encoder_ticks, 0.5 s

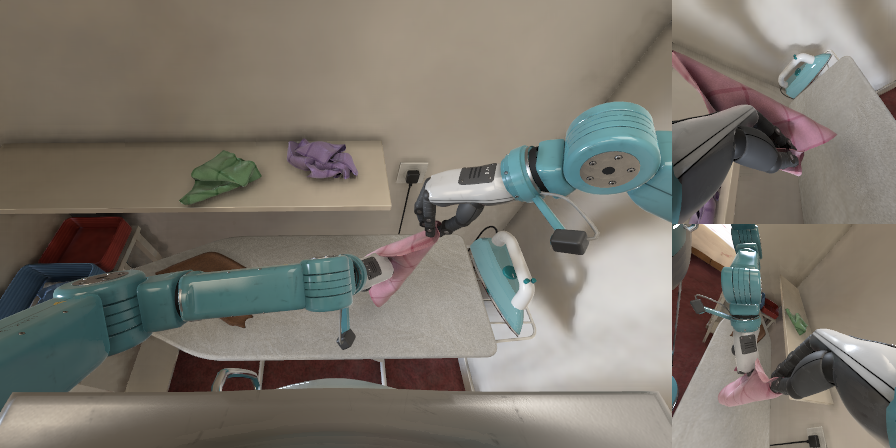R joints 53 62 -57 131 78 -59 -2, 347 -151 1317, 3 6 -100, 43 90 6, 0, tips 14 38 125, 21 48 125, 9 50 126. L joints 40 15 -84 105 10 -67 22, 349 -55 1133, 30 16 -94, -47 89 1, 0, tips 16 -38 126, 22 -51 126, 4 -46 125. Torso joints 651. Base. Head 0 54. Camera 84 0 1698, 58 0 -81, 0 -100 0
2648,2753,1394,3535,2932,1377,2024,0,14,38,125,21,48,125,9,50,126,2503,2215,1095,3241,2158,1285,2299,0,16,-38,126,22,-51,126,4,-46,125,651,0,0,2048,2047,2667

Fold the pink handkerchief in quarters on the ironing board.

2585,2886,1430,3499,3174,1435,1682,0,19,72,109,18,27,113,5,39,120,2599,2280,1112,3325,2425,1343,2138,0,19,-74,108,19,-29,114,5,-36,119,651,0,0,2048,2047,2667
